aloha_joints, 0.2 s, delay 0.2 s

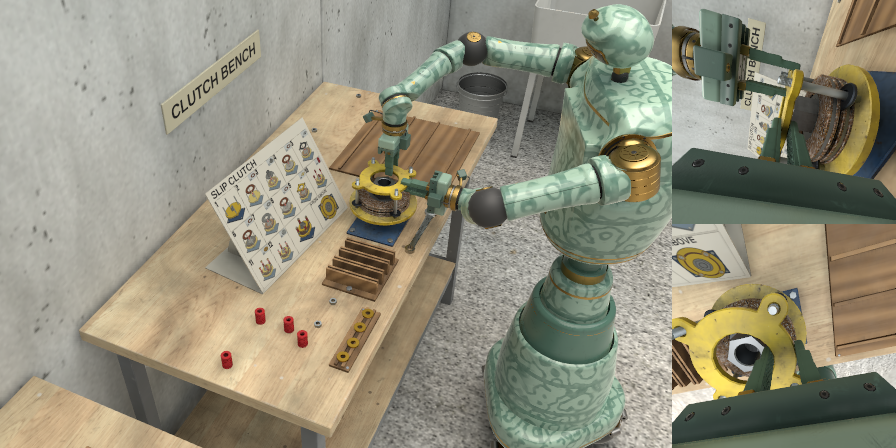R joints 100 17 -109 68 -105 90 -137, 560 -114 143, 0 1 -100, -36 -93 -1, 30. L joints 80 9 -126 99 3 -99 -116, 521 -41 138, 94 -35 0, 0 0 -100, 10. Torso joints 405. Base. Camera 592 1529 1273, 6 -77 -63, -100 -7 -1
[1.405, 0.153, -2.194, 1.725, 0.044, -1.734, -2.017, 0.09, 1.740, 0.301, -1.904, 1.194, -1.832, 1.569, -2.387, 0.27, 0.405, 0.000, 0.000, 0.000]

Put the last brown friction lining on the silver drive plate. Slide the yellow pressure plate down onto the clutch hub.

[1.404, 0.154, -2.193, 1.728, 0.045, -1.738, -2.019, 0.00, 1.741, 0.302, -1.903, 1.197, -1.831, 1.570, -2.386, 0.39, 0.405, 0.000, 0.000, 0.000]
